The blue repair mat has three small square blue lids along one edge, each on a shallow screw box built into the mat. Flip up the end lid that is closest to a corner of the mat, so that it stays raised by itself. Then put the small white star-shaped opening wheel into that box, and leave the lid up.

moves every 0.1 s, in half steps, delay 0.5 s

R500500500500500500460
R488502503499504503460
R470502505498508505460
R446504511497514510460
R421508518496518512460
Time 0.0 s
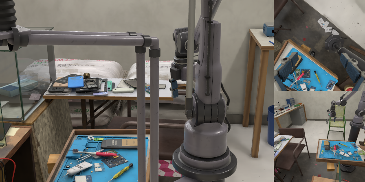C519 R543622564509599508555502416106

R407510520496518512460
R402510519497518514472
R404512519497518514500
R405514521497518514500
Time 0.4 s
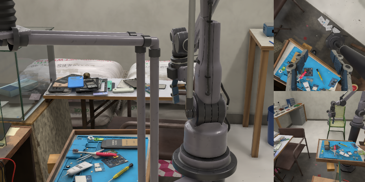C519 R536622565506600506549503413052

R405516521495518515500
R404518519495518515500
R406520518497518514500
R407524520497518514500
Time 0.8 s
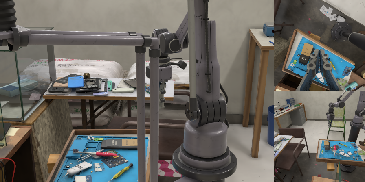C519 R515625570497600503536504407000

R407528520497518514500
R408532517497518514500
R412540516497520514500
R416548516497520514500
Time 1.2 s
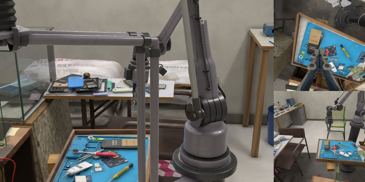C519 R494629574487599502523504403000

R430552513497518514500
R447556508497518514500
R467548504496516512500
R484536502497512510500
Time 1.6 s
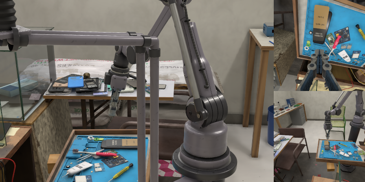C519 R474636578478597502508503400000

R494520500498506505500
R498508501
hold
hold
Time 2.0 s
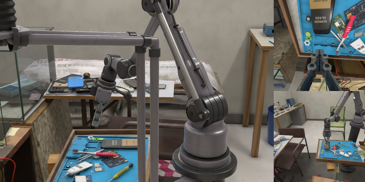C519 R462648581468595503494501400000

R503518501500502500500
R503536501501504497500
R501544502500504496500
R498546501500500494500
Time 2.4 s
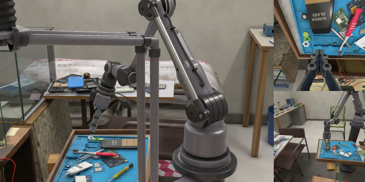C519 R461650581466594503491500400000

R496542501499500492500
R494532500499500492500
R492522501
R492512501
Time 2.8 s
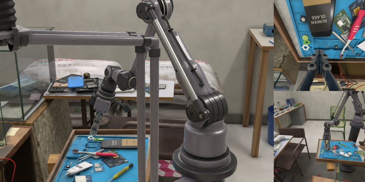C519 R461657581468595504489500401000

R492504501
R491500499
R494492500501500504500
R496484501501500508500
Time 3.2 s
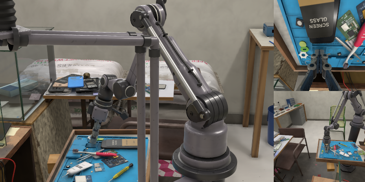C519 R460664581472596503489500401000

R494478502500500511500
R492476501501500513500
R486474501501500513500
R481472501502500510500
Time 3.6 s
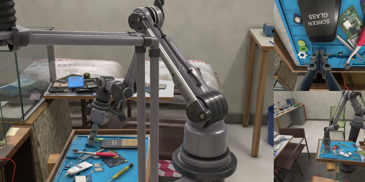C519 R458664581472596503489500401000

R475472501501500508500
R471476503500500506500
R467484504
R465488503
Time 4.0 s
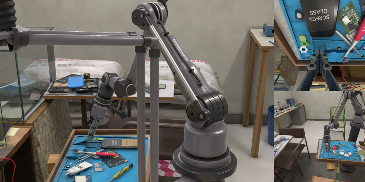C519 R457659582464593504489500401000

R467494502
R473500502
R479502502
R486502501
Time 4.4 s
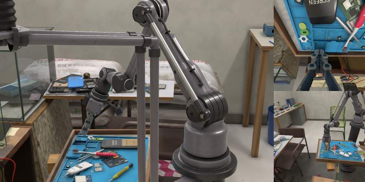C519 R450654582460591504489500401000

hold
R498500501
hold
hold
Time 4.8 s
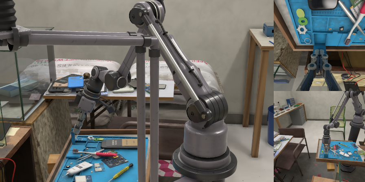C519 R444653583460591504489500401000

hold
R509500501503490501500
R516502502503478501531
R523504510504470500500
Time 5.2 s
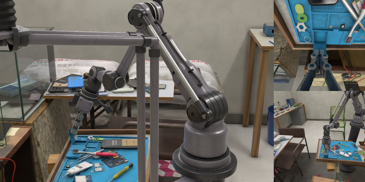C519 R443653583460591504489500401000

R527506515504466500500
R530508521504464500500
R529510523506464500500
R525510525504466500500
R521514526504464500500
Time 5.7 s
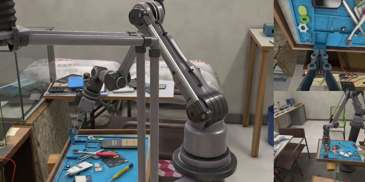C519 R446654583459591501500502400006

R518516523506464500500
R512516519506466500500
R506514510504472500500
R502510506503480501500
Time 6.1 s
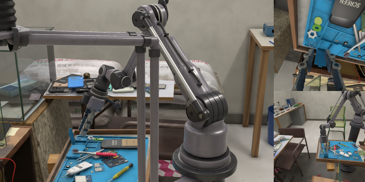C519 R452655588459591494527506404031

hold
R500500500500498500500
R500500500
hold
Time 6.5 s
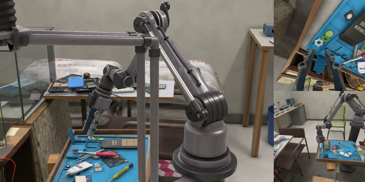C519 R455659593462592487551510415031

R500502500
R500508500
R500516500
R500518500
R500514500
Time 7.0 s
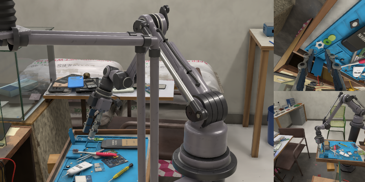C519 R456660593462591485557510418031

R500510500
R500506500
hold
R500504500502500499493
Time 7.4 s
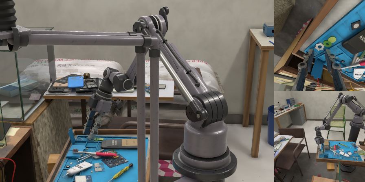C519 R456662593462591485557510418031

hold
hold
hold
hold
hold
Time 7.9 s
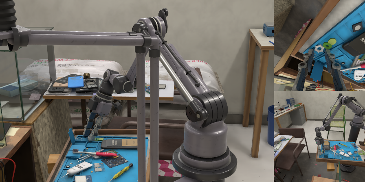C519 R456663593462591485557510418031

hold
hold
R497492499498502501500
R495482493496506501500
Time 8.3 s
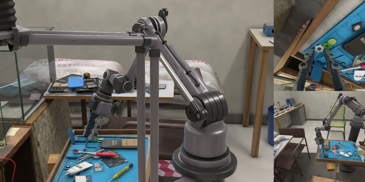C519 R456664593463592486557510418026

R490476485493518503500
R485476478491528506500
R480482471490534506500
R477490468488534507500
R479502468487534505500
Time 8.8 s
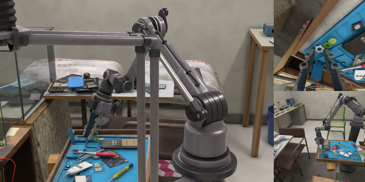C519 R455662592462591485555510417026

R482510471489530504500
R487514479493518503500
R494514491
R499510498
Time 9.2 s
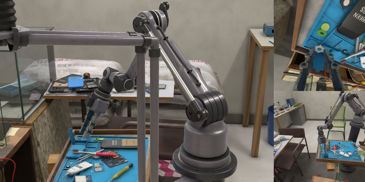C519 R451658587455588488533505406026

R500506500
R500504500
hold
hold
